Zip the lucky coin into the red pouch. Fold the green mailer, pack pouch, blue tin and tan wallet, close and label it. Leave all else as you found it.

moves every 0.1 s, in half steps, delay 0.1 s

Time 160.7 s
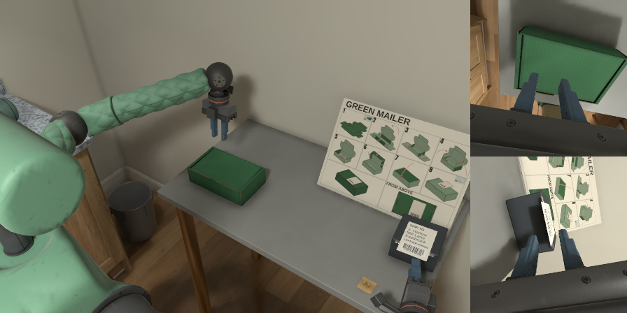C539 R592734414531505595502400505030e574670251 L467717539492599489580500439031e350687521

R505498522
R510500544 L497498500
R513502557
R513500551
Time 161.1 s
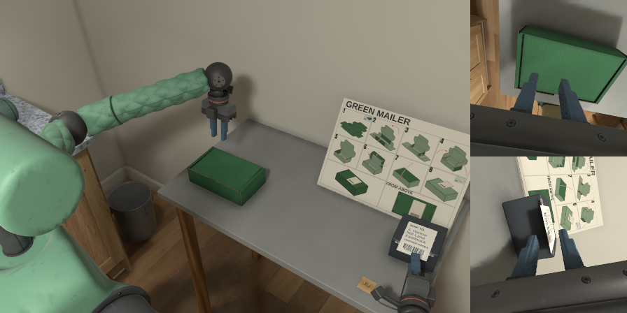C539 R595735422531505595502400505030e576673257 L467717539492599489580500439031e350687521

R507498533
hold
R496494498
R497494497499502498470
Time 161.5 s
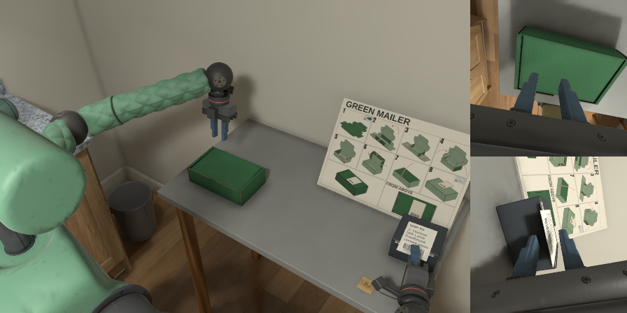C539 R596735426531505595502400505030e577675260 L467717539492599489580500439031e350687521

hold
R497498500500500500500
hold
R497496500
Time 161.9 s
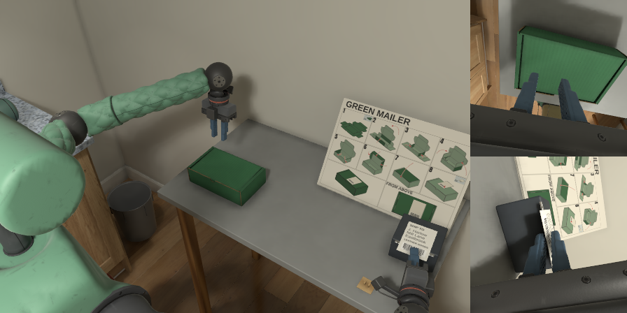C539 R596735426532505595502400505000e577675260 L467717539492599489580500439031e350687521

hold
hold
hold
hold
R483454496 L506504492e517486504
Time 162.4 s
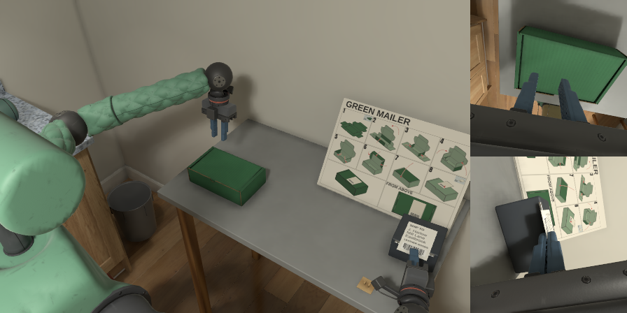C539 R596735426532505595502400505000e577675260 L467717539492599489580500439031e350687521

R465414495 L519512485e521478506
R433418513 L523512481e528470508
R411452542 L522514479e529474507
R401482566 L521516485e529488504
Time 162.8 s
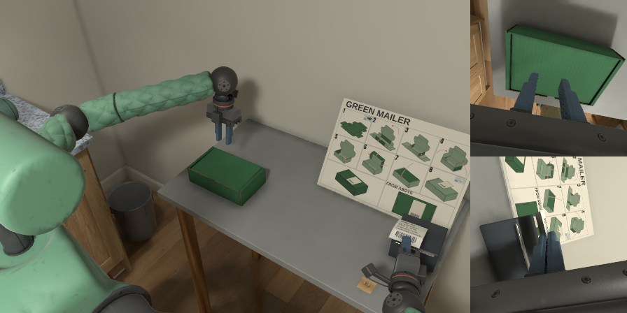C539 R584722429532505595502400505000e578672260 L472720535491599489580500439031e352681523

R402490573 L524518485
R403496571498502501500e529534598 L524516483
R398494571497502503500 L523514478
R399494570497502503500 L522514479
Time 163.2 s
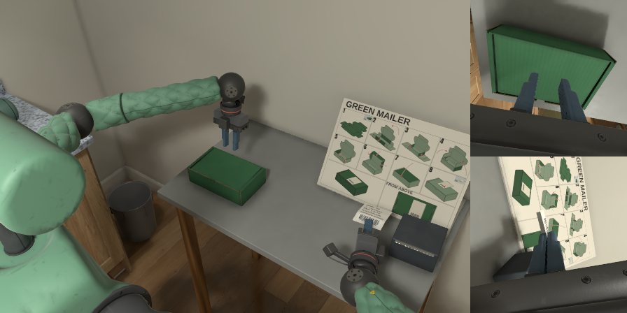C539 R566721443533507594503400506000e582677273 L477724532491599489580500439031e356681523

R398496568497502503500e520536616 L519514482
R399496570496500501500 L512508490
R401494571496500501500
R402496570495502504500e503536627
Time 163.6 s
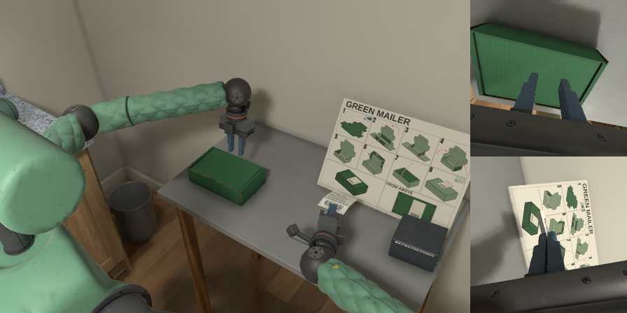C539 R546721458533510594504400509000e586684296 L481726529491599489580500439031e360683523

R399496570495502504500e497534635 L496496498
R399494570497502503500e490534635
R402496567497502503500e480536633
R402494567497502503500e474532632
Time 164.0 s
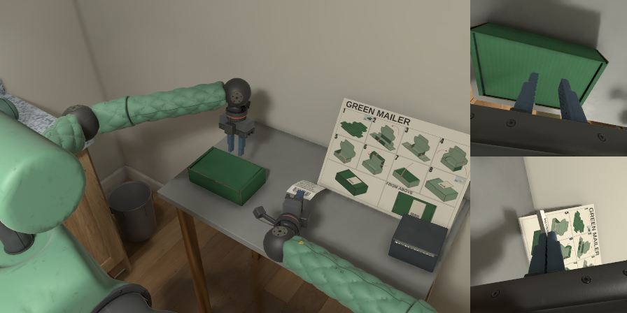C539 R523721474534514593507401512000e584693329 L481726529492599489580500439031e360683523

R401496568496502501500e467530633
R401496568497502503500e459530632
R404496569497502503500e454528626
R401496568495502504500e446528627
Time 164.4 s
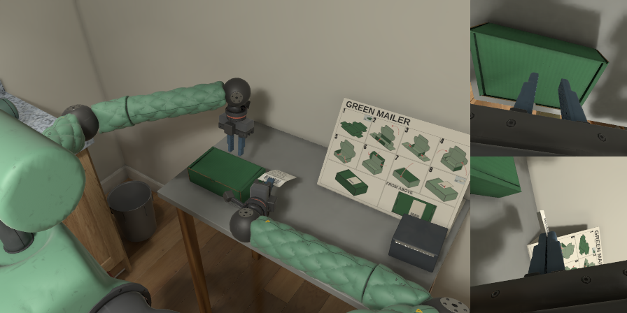C539 R505721487535516592509401514000e579697349 L481726530492599489580500439031e359683523

R401494568e440524622
R404498566497500503500e436522612 L500496497
R402504567497502503500e430524610
R404514566497502503500e423530602
